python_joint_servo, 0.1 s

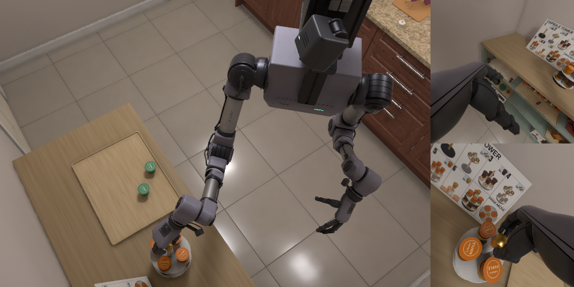R joints 23 7 90 -17 -85 38, 574 -386 193, -1 0 -100, 74 -67 0, 33, tips 14 23 124, 23 72 125, 5 69 124, -12 43 56, -28 41 51. L joints -17 -3 140 26 -86 37, 356 143 208, -2 -72 -69, -95 -20 23, 96, tips 15 12 123, 26 -105 124, 5 -106 125, -16 -106 122, -40 -102 103. Torso joints 713. Base. Camera 928 -177 1614, -49 -7 -87, -18 98 2
right.servo_j([0.403, 0.124, 1.565, -0.298, -1.476, 0.669])
right.gripper.move(0.033)
right.move_thumb(0.014, 0.023, 0.124)
right.move_index(0.023, 0.072, 0.125)
right.move_middle(0.005, 0.069, 0.124)
right.move_ring(-0.012, 0.043, 0.056)
right.move_little(-0.028, 0.041, 0.051)
left.servo_j([-0.297, -0.049, 2.451, 0.448, -1.506, 0.650])
left.gripper.move(0.096)
left.move_thumb(0.015, 0.012, 0.123)
left.move_index(0.026, -0.105, 0.124)
left.move_middle(0.005, -0.106, 0.125)
left.move_ring(-0.016, -0.106, 0.122)
left.move_little(-0.040, -0.102, 0.103)
torso.move(0.713)
base.move(0.000, 0.000, 0.000)

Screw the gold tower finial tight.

right.servo_j([0.341, 0.269, 1.678, 0.112, -1.387, 0.249])
right.move_index(0.023, 0.071, 0.125)
right.move_middle(0.005, 0.071, 0.125)
right.move_ring(-0.012, 0.042, 0.061)
right.move_little(-0.028, 0.040, 0.055)
left.servo_j([-0.298, -0.052, 2.451, 0.446, -1.505, 0.648])
